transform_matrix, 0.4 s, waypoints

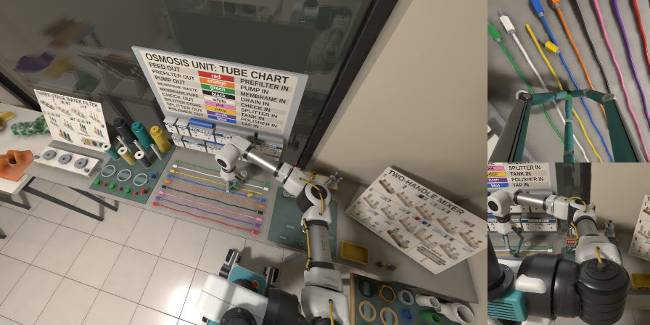R 462 235 23, 0 0 -100, -64 77 0, 9, tips 0 -10 199, 10 6 199, -10 6 199. Base. Camera 98 23 975, 47 18 -86, 36 -93 0
matrix: -0.769 -0.639 0.000 0.462 -0.639 0.769 0.000 0.235 0.000 0.000 -1.000 0.023; gripper: 0.009; thumb: 0.000 -0.010 0.199; index: 0.010 0.006 0.199; middle: -0.010 0.006 0.199
base: 0.000 0.000 0.000

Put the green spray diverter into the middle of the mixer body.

matrix: -0.796 -0.605 -0.003 0.467 -0.605 0.796 0.005 0.221 -0.001 0.005 -1.000 0.052; gripper: 0.000; thumb: 0.000 -0.003 0.196; index: 0.000 0.000 0.195; middle: -0.001 0.001 0.195
